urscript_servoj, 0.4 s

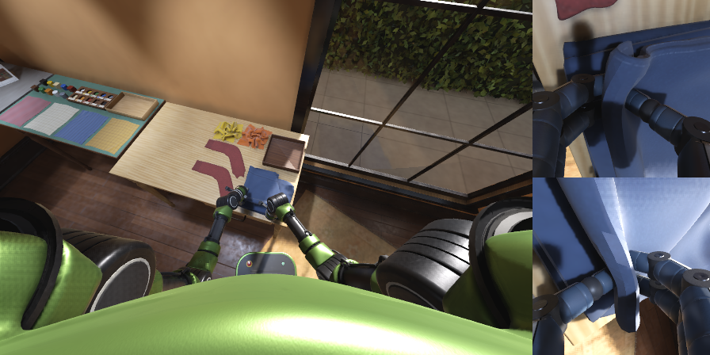R joints -31 -5 83 13 -77 56, 426 -42 861, 48 -15 -87, 74 -45 49, 2, tips 0 -8 141, 12 11 145, -12 12 145. L joints -9 -10 83 33 -26 135, 483 137 860, 20 -6 -98, 85 -48 21, 2, tips 0 8 141, 12 -11 145, -12 -10 144. Torso joints 833. Base. Head 0 62. Camera 114 18 1824, 46 -1 -89, 0 -100 1
servoj([-0.5448, -0.0955, 1.4447, 0.2183, -1.3455, 0.9744]) # right
rq_move(250) # right
set_thumb([0.000, -0.008, 0.141]) # right
set_index([0.012, 0.011, 0.145]) # right
set_middle([-0.012, 0.012, 0.145]) # right
servoj([-0.1629, -0.1717, 1.4475, 0.5700, -0.4475, 2.3554]) # left
rq_move(252) # left
set_thumb([0.000, 0.008, 0.141]) # left
set_index([0.012, -0.011, 0.145]) # left
set_middle([-0.012, -0.010, 0.144]) # left
set_torso([0.833])
set_base([0.000, 0.000, 0.0000])
set_head([-0.0017, 1.0821])

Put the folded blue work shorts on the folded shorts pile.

servoj([-0.5537, -0.1032, 1.4572, 0.2192, -1.3496, 0.9837]) # right
rq_move(234) # right
set_thumb([0.000, -0.018, 0.145]) # right
set_index([0.012, 0.017, 0.146]) # right
set_middle([-0.012, 0.017, 0.146]) # right
servoj([-0.1595, -0.1844, 1.4625, 0.5719, -0.4519, 2.3529]) # left
rq_move(233) # left
set_thumb([0.000, 0.018, 0.145]) # left
set_index([0.012, -0.017, 0.146]) # left
set_middle([-0.012, -0.017, 0.146]) # left
set_base([0.000, 0.000, 0.0002])
